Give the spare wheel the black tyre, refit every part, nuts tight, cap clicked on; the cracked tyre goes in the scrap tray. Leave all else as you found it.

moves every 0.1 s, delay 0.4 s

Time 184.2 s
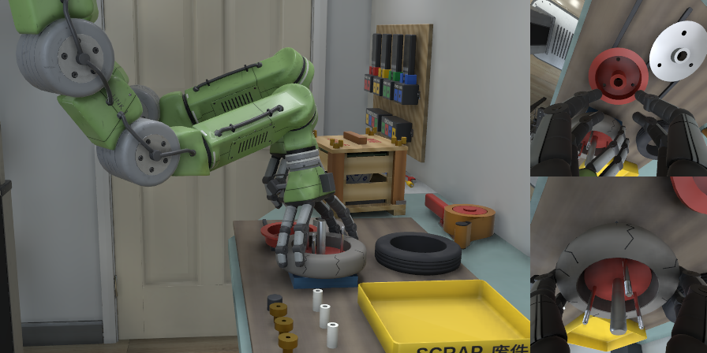C513 R528598523520597484564500577126t519418641i518581641m482582641r482417640e455547485 L518586562507599490582500558045t518530646i518469647m482470647r482530647e440542563

Lt500554491i500442490m500442490r500558490
Lt500554480i500442480m500442480r500558480
Lt500536481i500461481m500461481r500539481
Lt500515490m500482488
Lt500510492
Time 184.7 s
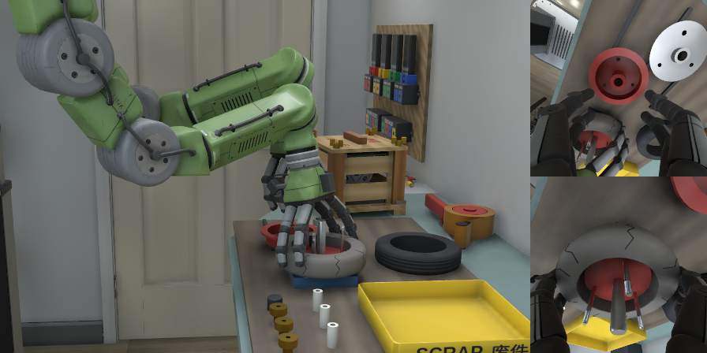C513 R528598523520597484564500577126t519418641i518581641m482582641r482417640e455547485 L518586562507599490582500558091t518555648i518448649m482447649r482553649e440542563

Ri500451509m500446509r500558509 Lt500506493
Lt500502497
R499499498
R499490499
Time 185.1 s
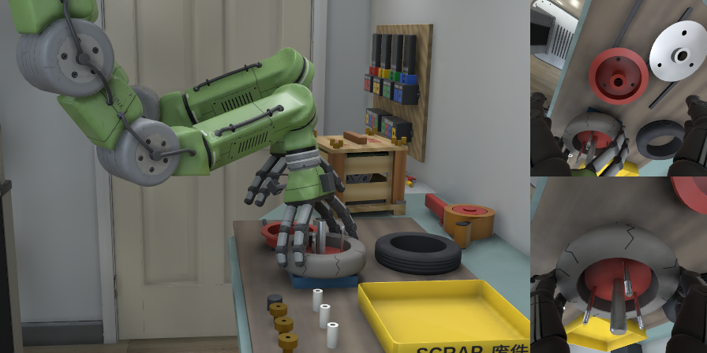C513 R528598523520597484564500577126t519418641i518581641m482582641r482417640e455547485 L518586562507599490582500558126t518598631i518399629m482399630r482602629e440542563

R499479499
R499467500
R499460499
R499457500e507485505 Le501501500
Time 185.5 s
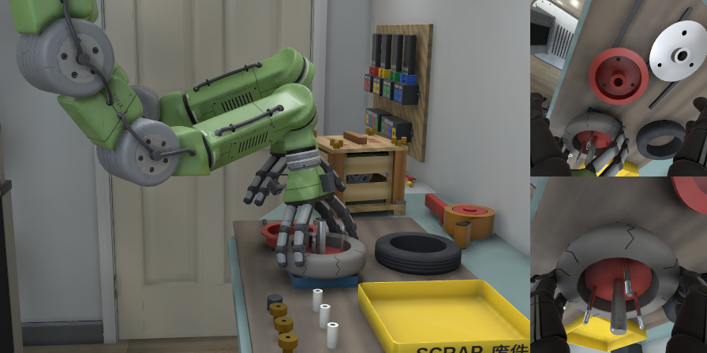C513 R527598523520597484564500577126t519418641i518581641m482582640r482417640e455547485 L519586562506599490582500558126t518600627i518398629m482398629r482602629e440542563

R501458498
R509469487
R519482474t499534509i501452509m501445509r501557509
R528496463
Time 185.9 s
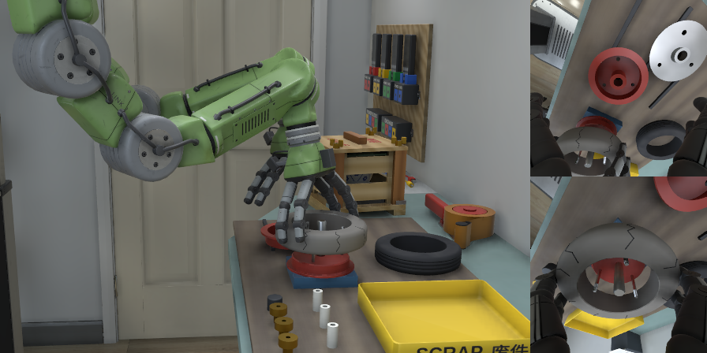C513 R527585523520597484564499577126t519418641i518581641m482582640r482417640e456545486 L519586562506599490582500558126t518600627i518398629m482398629r482602629e440542563

R532505457
R533510454
R533510454
R533510455
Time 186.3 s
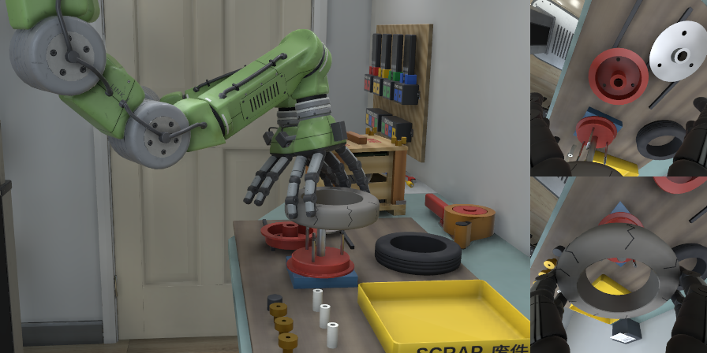C513 R533575516520597484564500577126t519418641i518581641m482582640r482417640e459540485 L518586562507599490582500558126t518600627i518398629m482398629r482602629e440542563

R533510455
R534510455i501452509m501445509r501558509
R534510455
R532511457
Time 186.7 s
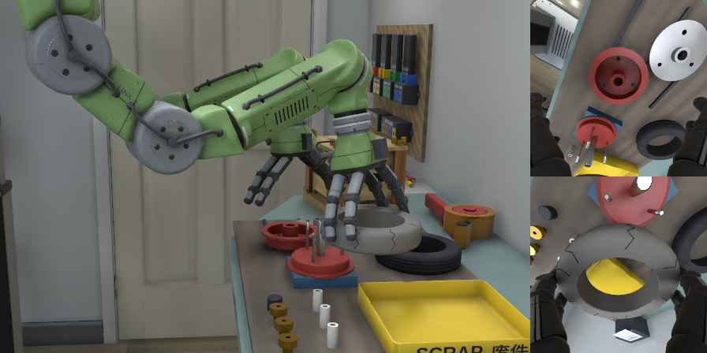C513 R547580497519597484564500577126t519418641i518581641m482582640r482417640e465541480 L519586562506599490582500558126t518600627i518398629m482398629r482602629e440542563

R529513460
R520516473
R509517487
R501511497i501453509m501445509r501558509
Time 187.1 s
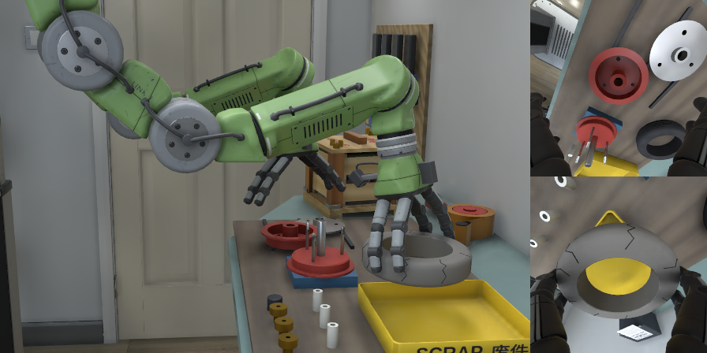C513 R561585479519597484564500577126t519418641i518581641m482582640r482417640e473539474 L519586562507599490582500558126t518600627i518398629m482398629r482602629e439542563

Ri501453509m501445509r501558509
R499498501i501453509m501445509r501558509
Ri501453509m501445509r501558509
R499499500t498534509i501453509m501445509r501558509 L502500499500498499500t500497503i500503502m500503502r500497502
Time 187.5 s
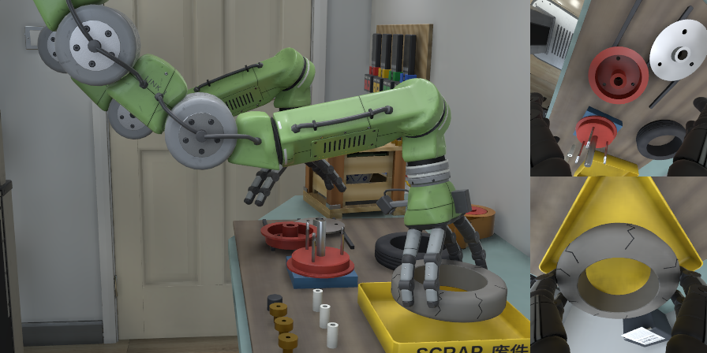C513 R568593469519597484564500577126t519418641i518581641m482582640r482417640e479536470 L519586562506599490582500558126t518600627i518398629m482398629r482602629e439542563

R499505500i501453509m501445509r501558509 L513501495499492499500t500495505i500506504m500506504r500494504
R499512501i501453509m501445509r501558509 L526501490498485498500i500505503r500495503
R499515501i501453509m501445509r501558509 L541502486497478497500t500497502i500504502m500504502r500496502
R499513501i501453509m501445509r501559509 L551503482496472495500t500494503i500506504m500507504r500495503
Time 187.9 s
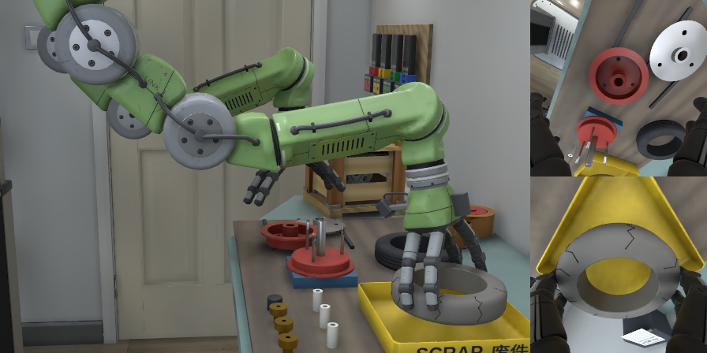C513 R569593469520597484564500577126t519418641i518581641m482582640r482417640e479537470 L519586562507599490582500558126t518600627i518398629m482398629r482602629e439542563

R499511501i501453509m501445509r501559509 L555503480496469494500t500499500i500501500m500501500r500499500
R498509501i501453509m501445509r501559509 L556503478497468493500
R498507500i501453509m501445509r501559509 L556503478498468493500
R498505500i501453509m501445509r501559509 L556503479499468493500
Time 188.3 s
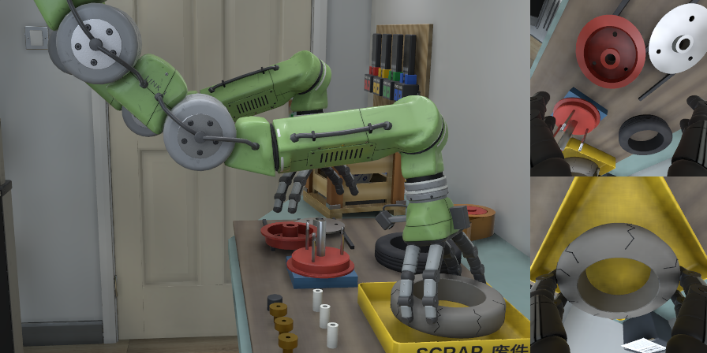C513 R569599469520597484564500577126t518418641i518581641m482582640r482417640e479537470 L532587557512599489565500576126t518595632i518405633m482405633r482596633e447541563

R498502500t499534508i501453509m501445509r501559508 L555506479499469493500
Ri501454509m501445509r501559509 L550511480500472493500
Ri501454509m501445509r501559509 L534518486500481494500
Ri501453509m501445509r501559508 L516521493500490496500
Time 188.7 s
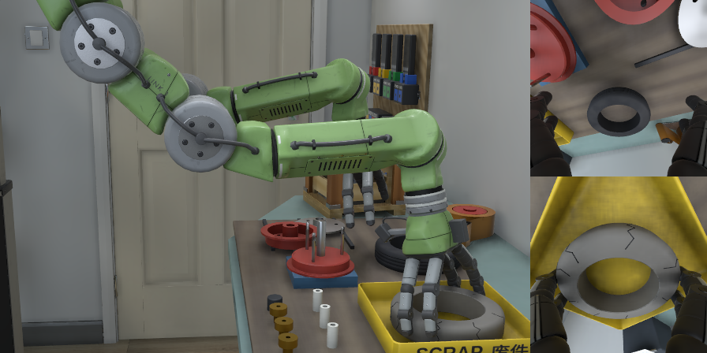C513 R569603469520597484564500577126t518418641i518581641m482582640r482417640e479537470 L556589549523597494525500597126t518594632i518406634m482406634r482595633e462536559

Ri501453509m501445509r501559508 L503515499
Ri501453509m501445509r501559508 L500505500
Ri501454509m501445509r501559508
Ri501454509m501445509r501559508
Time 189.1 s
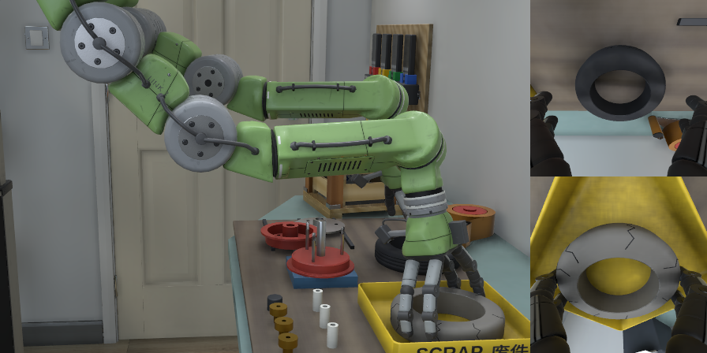C513 R569603469520597483564500577126t519419641i518581640m482583640r482417640e479537470 L574595542530595503492500600126t518594632i518406634m482406634r482595633e478526553

Ri501454509m501445509r501559508
Ri501454509m501445509r501559508
Ri501454509m501445509r501559508
Ri501454509m501445509r501559508
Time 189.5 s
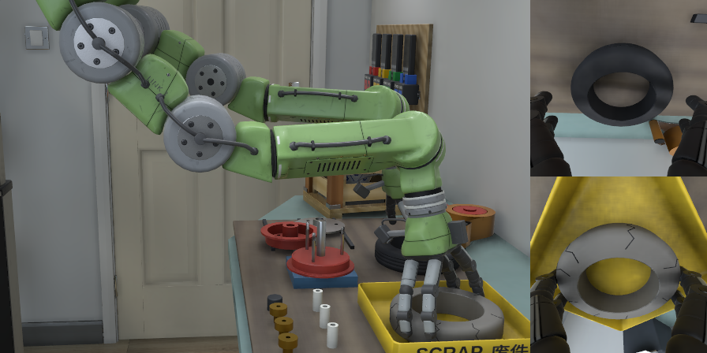C513 R568603469520597483564500577126t519419641i518581640m482583640r482417640e479538470 L575598542531595503490500600126t518594632i518406634m482406634r482595633e479526552

Ri501454509m501445509r501559508
Ri501454509m501444509r501559508
Ri501454509m501444509r501559508 L498498501
Ri501454509m501444509r501559508
Ri501454509m501444509r501559508
Ri501454509m501444509r501559508 L498499501
Ri501454509m501444509r501559508
Ri501454509m501444509r501559508
R499501500t499517506i501477508m501472509r501530509 L499503501t500497504i500506504m500506504r500495504
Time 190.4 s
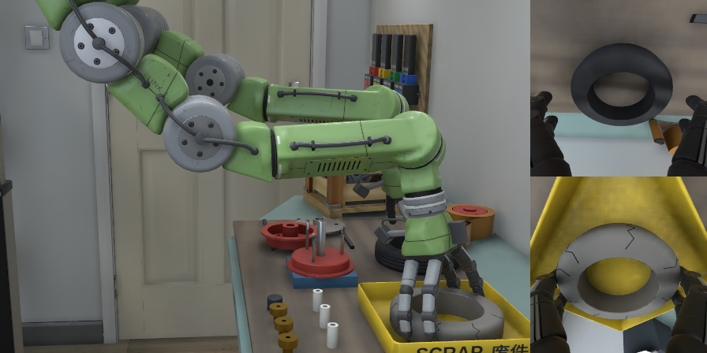C513 R568603469520597483564500577126t519419641i518581640m482583640r482417640e479538470 L574597542532595503490500600126t518594632i518406634m482406634r482595633e479526552

R499502500t500499500i500500501m500500501r500500501 L500509503
Ri500501500m500501500r500499500 L500513504t500495504
R499501500t500499499i500500499m500501499r500499499 L500513503t500493505i500505504m500505504r500498501
R499500500t500499499i500500499m500501499r500500499 L499511501t500493505i500505504m500504504r500494504
Rt500498498i500501498m500501498r500499498 L499508500t500494504i500505504m500505504r500492505e504501500
R498494500t500489492i500511494m500510494r500490494 L499505500t500495503i500501500m500507504
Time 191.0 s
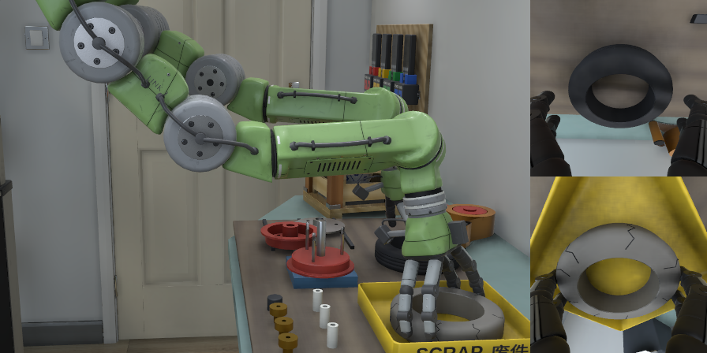C513 R569604469520597483564500577126t519417640i518583640m482584640r482416640e479537470 L574599543531595503490500600126t518592635i518410636m482410636r482592636e479526553

R498487500t500489492i500517491m500512493r500486492 L498503501t501500500m500504502r500497502
R499481500t500493495i500512494r500490495 Lt500488505i500522509m500522509r500481508
R500478500i500503498m500502498r500499499 Lt500474509i500543512m500543511r500459511
R493475501501501501500i500496502m500498501r500504502 Lt500462510i500559510m500561509r500442509
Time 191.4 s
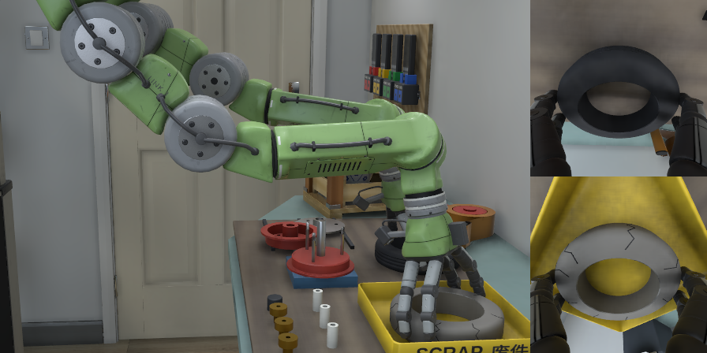C513 R569604469520597484564500577126t519415639i518585638m482586638r482413638e479538470 L575604543532595503490500600126t518585640i518414639m482414640r482586639e481526553

R480473502502500504500i500496502 Lt500463509r500442509
R465476503504500506500 Li500555509
R452480503507500508500t500500501
R444485504508500510500
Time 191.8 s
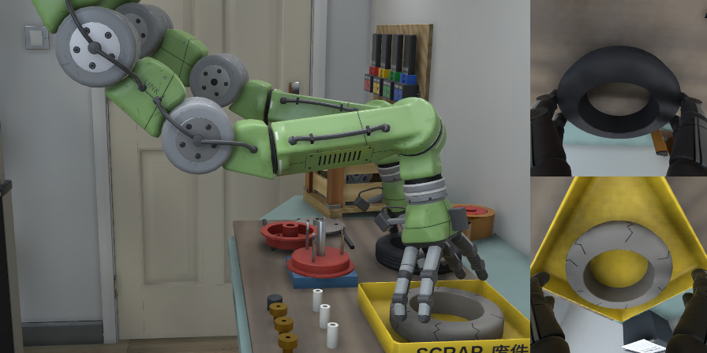C513 R568597469520597484564499577126t519405631i518599631m482597632r482402631e479538470 L575604543532595503490500600126t519583641i518418641m482417641r482584641e481526553

R442486504508500511500
R449490504507500510500
R463496504505500507500
R478501502503500505500
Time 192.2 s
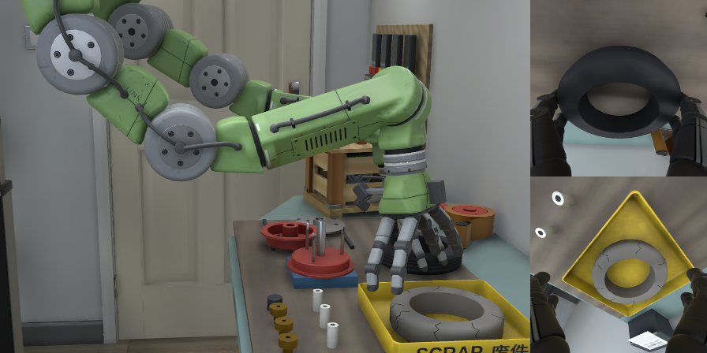C513 R555588470514598490564499577126t519405632i518595633m482595633r482405633e471541469 L575604543532595503490500600126t519582641i518419641m482418642r482583641e481526553

R490501501
hold
hold
hold
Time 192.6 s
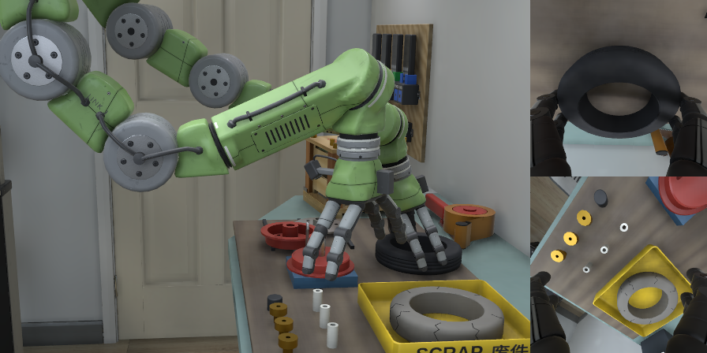C513 R535584472503600499564499577126t519405632i518595633m482595633r482405633e460544466 L575604543532595503490500600126t519582641i518419641m482418642r482583641e481526553

hold
hold
R499500501
R499500502
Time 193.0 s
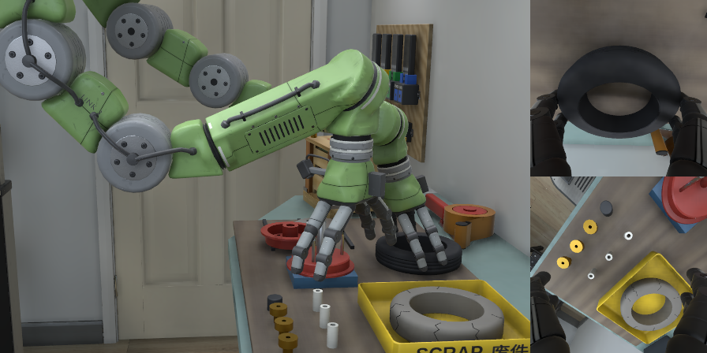C513 R532584472500600501564499577126t519405632i518595633m482595633r482405633e459544466 L575604543532595503490500600126t519582641i518419641m482418642r482583641e481526553

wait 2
R500499500
Rt500505503i500497501m500497501r500503501 L497502501
Rt500510508i500491506m500492506r500508506 L497497501t499463509i501555509m501559508r501443509
R499498500t500513509i500488508m500488508r500512508 L497490500
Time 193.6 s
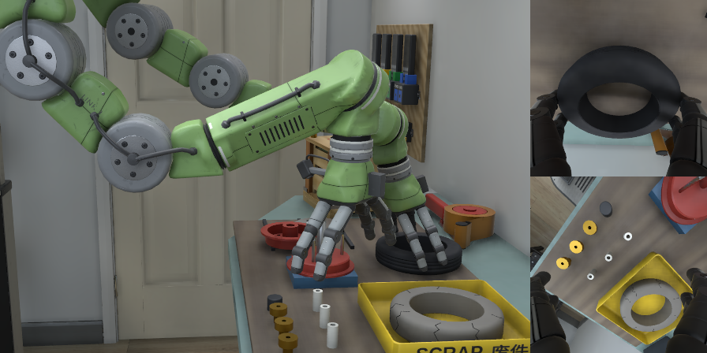C513 R532584473500600501564500577126t519405632i518595633m482595633r482405633e459544466 L575604543532595503490500600126t519582641i518419641m482418642r482583641e481526553

Rt500512508i500488508m500489507r500512508 L497477499
Rt500512507i500488508m500488508r500513508 L494463498i501555509m501559508r501443509
Rt500509505i500489506m500488506r500512506 L484454494t498463509i501555509m501559508r501443509
Rt500508503i500489504m500488505r500511504 L473450489i501555509m501559508r501443509
Rt500506501i500489502m500488502r500511502 L462458483i501555509m501559508r501443509
